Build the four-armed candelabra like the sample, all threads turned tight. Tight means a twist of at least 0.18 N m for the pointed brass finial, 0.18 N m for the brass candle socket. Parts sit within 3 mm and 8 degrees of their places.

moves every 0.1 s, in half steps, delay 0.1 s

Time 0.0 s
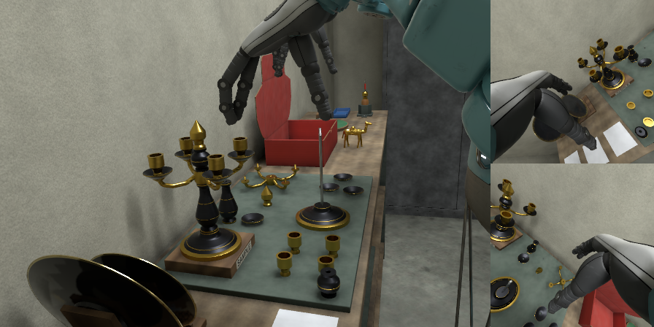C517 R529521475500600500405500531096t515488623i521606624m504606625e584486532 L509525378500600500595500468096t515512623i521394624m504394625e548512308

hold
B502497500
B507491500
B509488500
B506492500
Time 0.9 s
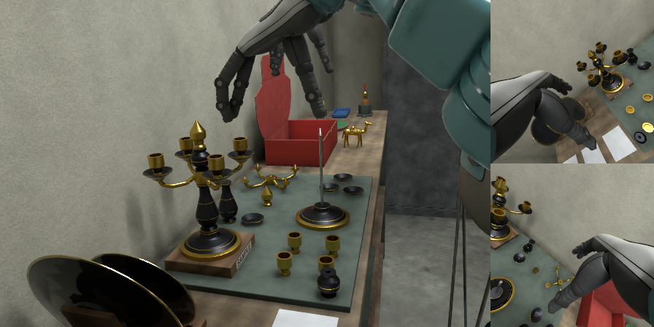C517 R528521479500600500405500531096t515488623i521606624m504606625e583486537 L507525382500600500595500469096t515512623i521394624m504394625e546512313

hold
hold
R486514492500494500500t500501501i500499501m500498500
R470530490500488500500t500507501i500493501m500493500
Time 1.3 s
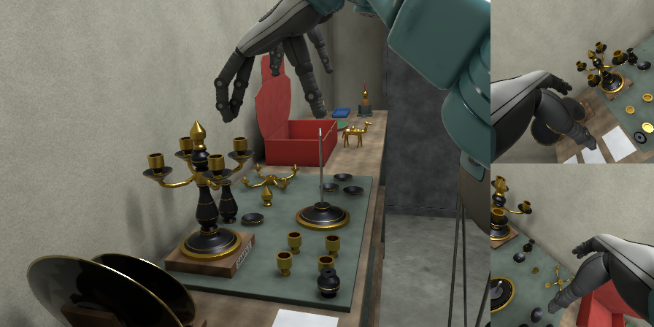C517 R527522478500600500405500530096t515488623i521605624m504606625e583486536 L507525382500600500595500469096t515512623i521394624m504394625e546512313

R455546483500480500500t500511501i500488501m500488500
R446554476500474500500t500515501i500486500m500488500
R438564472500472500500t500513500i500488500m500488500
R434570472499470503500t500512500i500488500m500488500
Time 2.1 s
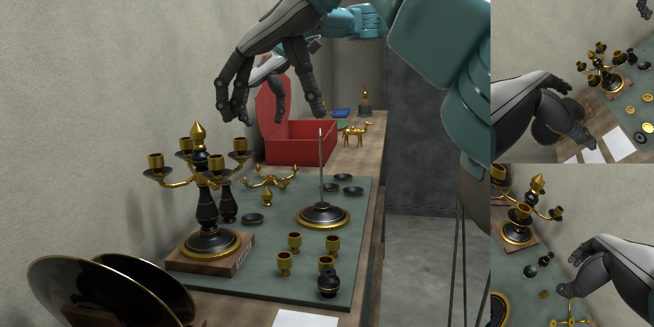C517 R501549468500600500400500491045t515517624i521577625m504578625e573502527 L507525382500600500595500469096t515512623i521394624m504394625e546512313

R441562475498472501500t500499500i500499500m500499500
R446554478498476501500t501510499i500492499m500494499
R452548480499478503500t500502500i500499500m500498500
R459542482499482503500t500505500i500498500m500498500
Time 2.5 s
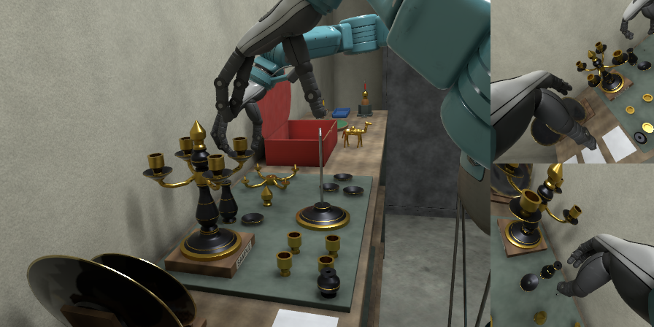C517 R489561464500600500404500472037t516522624i521572625m504576625e568509518 L507525382500600500595500469096t515512623i521394624m504394625e546512313

R465536486501486502500t499497500i500503500
R470530488501490502500i500502500
R477522492500494500500
R484516493
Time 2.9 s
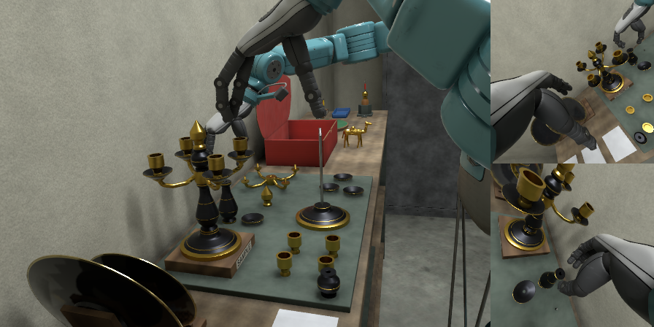C517 R483567461500600500407500464041t515519624i521575625m504575625e565513510 L507525382500600500595500468096t515512623i521394624m504394625e546512313

R492508497
hold
hold
R498512501
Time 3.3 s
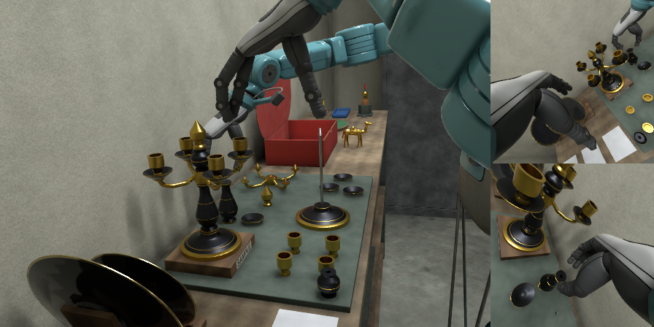C517 R482568461500600500407500464042t515519624i521575625m504575625e565513509 L507525382500600500595500468096t515512623i521394624m504394625e546512313

R498524501
R500530500
R502526499
R502520499
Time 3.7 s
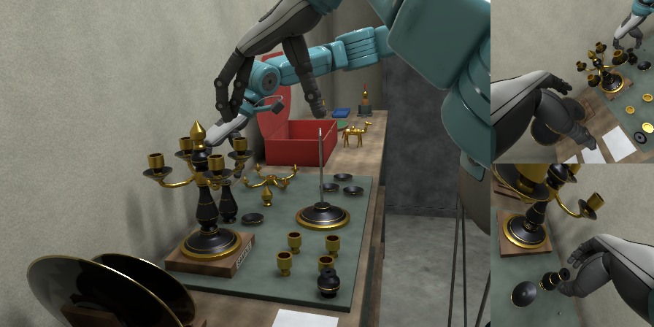C517 R482573461500600500407500464042t515519624i521575625m504575625e565515508 L507525382500600500595500469096t515512623i521394624m504394625e546512313

R500516500
hold
hold
R500500500
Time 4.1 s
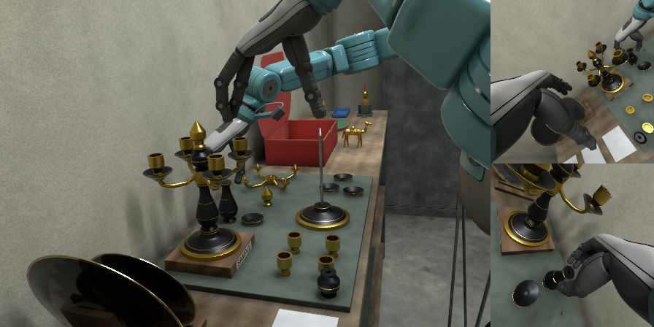C517 R482576461500600500407500464041t515519624i521575625m504575625e565517507 L507525382500600500595500469096t515512623i521394624m504394625e546512313

hold
Rt500503500i500498500m500497500
Rt500505500i500496500m500495500
Ri500496500m500495500
Rt500504500i500496500m500495500
Rt500504500i500496500m500495500
Ri500496500m500495500
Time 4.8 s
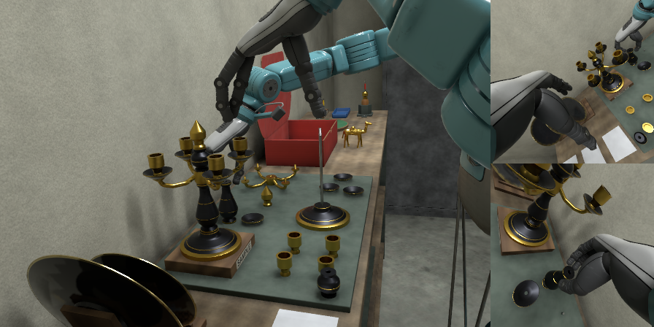C517 R482576461500600500407500464030t515524624i521570625m504568625e565517507 L507525382500600500595500469096t515512623i521394624m504394625e546512313

Rt500504500i500496500m500495500
Rt500504500i500496500m500495500
Rt500504500i500496500m500495500
Rt500499500i500496500m500498500
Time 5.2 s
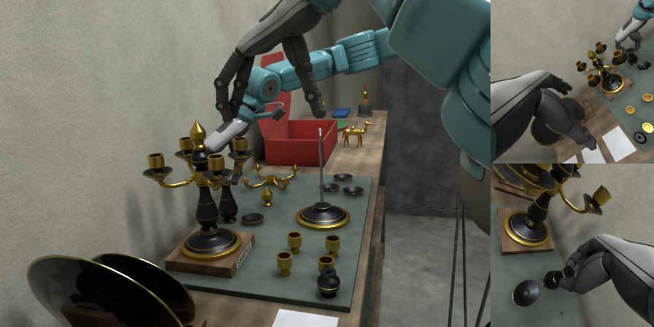C517 R482576461500600500407500464022t515527624i521565625m504563625e565517507 L507525382500600500595500468096t515512623i521394624m504394625e546512313

Ri500495500m500501500
Rt500505499i500498499m500498499
Rt501516496i500494498m500495498
Rt502520495i499492497m500493498
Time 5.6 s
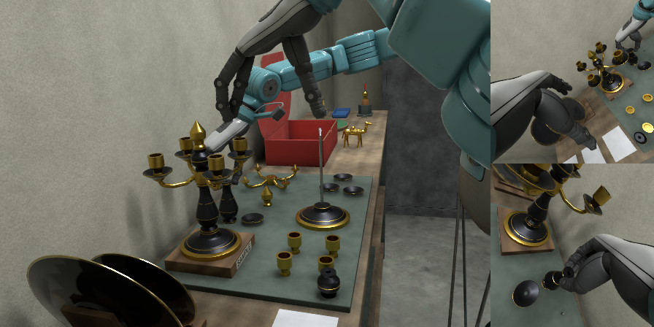C517 R482576461500600500407500464020t515527624i521562625m504562625e565517507 L507525382500600500595500469096t515512623i521394624m504394625e546512313

Rt501515496m500494498
R500498500t501516496i499490497
R500494500m501493497
R502478499e499482509
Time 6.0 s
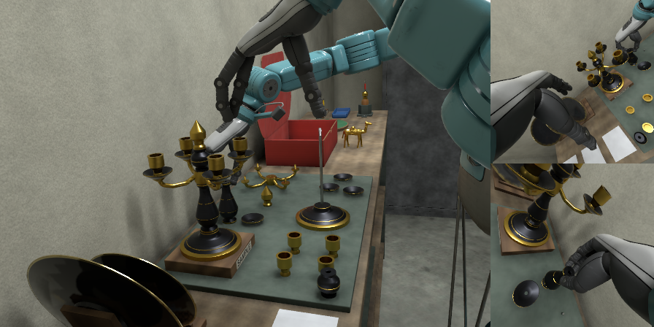C517 R482576461500600500407500464018t516530624i521562625m504562626e565517507 L507525382500600500595500468096t515512623i521394624m504394625e546512313

R510458498498498501500t501517495e501472519
R533440496500496500500t501519494i500489496m500492497
R557428493500494500500t501521492i500487495m500491496
R572422492500492500500t501522492
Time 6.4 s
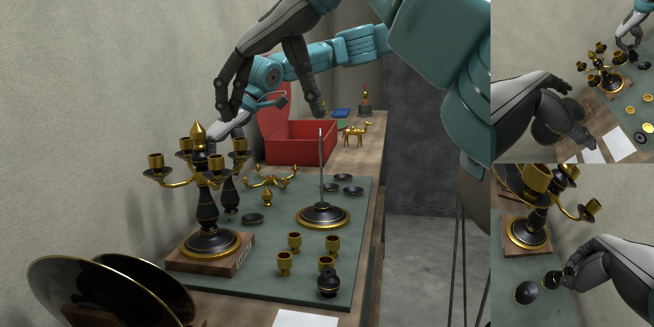C517 R485568460500600500407500463018t516530625i521562625m504562626e566512512 L507525382500600500595500468096t515512623i521394624m504394625e546512313

R576420492500492500500
R576416492500492500500t502522492
R576416492499492498500e522454541
R574416493499492498500e523450536
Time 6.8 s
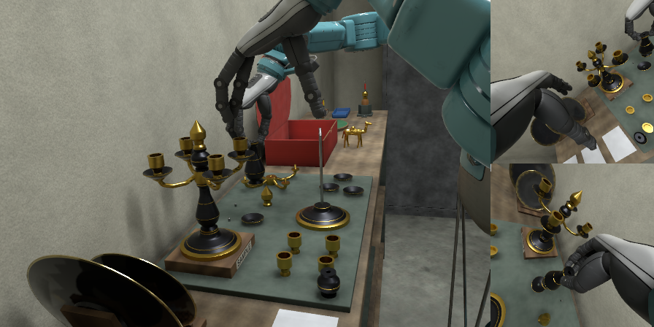C517 R502549458499600500410499457016t515530624i522561625m504562626e572502526 L507525382500600500595500468096t515512623i521394624m504394625e546512313

R572418492499492498500
R567422491499492498500
R561428491499492498500
R554436494501494497500
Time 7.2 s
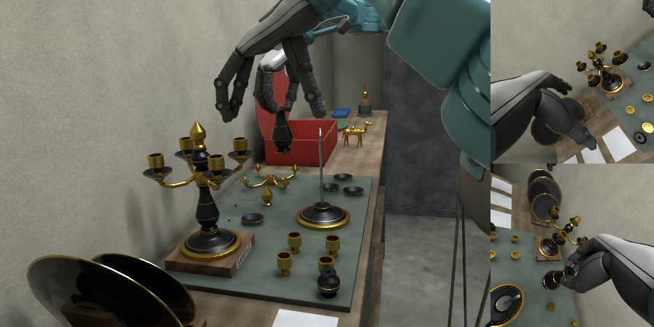C517 R516535457499600500412499453016t515530624i522562625m504562626e576496530 L507525382500600500595500468096t515512623i521394624m504394625e546512313

R545444495501494497500
R537452496500496500500
R533460496500496500500
R525470497
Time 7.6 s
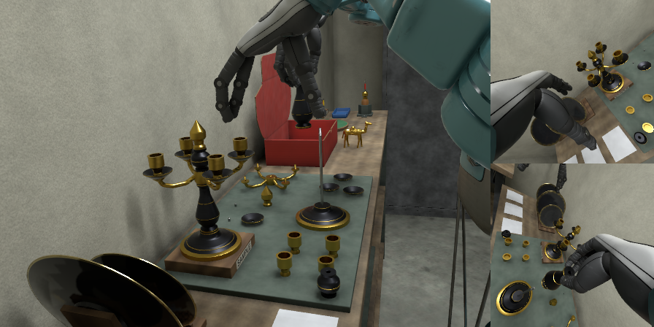C517 R526522456499600500414499449016t515530624i522562625m504562626e579488533 L507525382500600500595500468096t515512623i521394624m504394625e546512313

R518478497
R510488498m501490496
hold
hold
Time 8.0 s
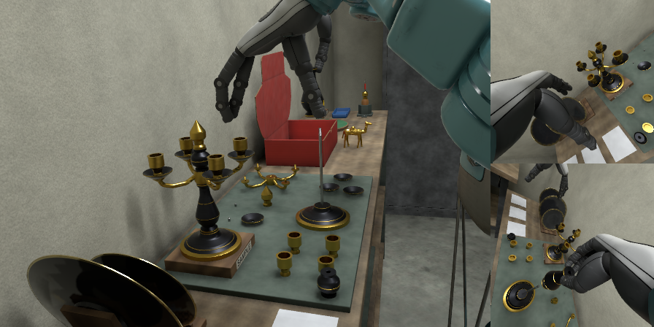C517 R530518455500600500414500449016t516530624i522561625m504562626e579487533 L507525382500600500595500468096t515512623i521394624m504394625e546512313

hold
R510506498501500502500
R518514495503500503500e504498505
R518518495503500503500e503498503
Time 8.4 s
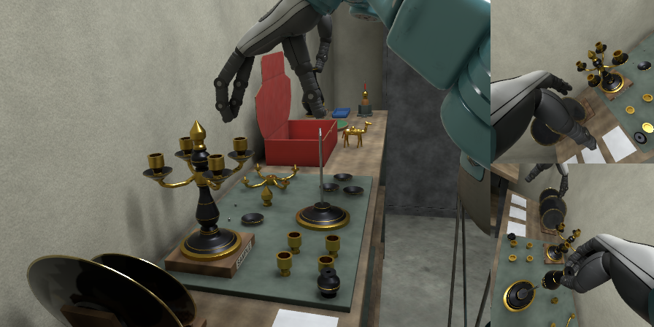C517 R530519455499600500414500449016t516530624i522561625m504562626e580487533 L507525382500600500595500468096t515512623i521394624m504394625e546512313

R514518497503500503500e504500505
R510516498
R504512499
R500508500
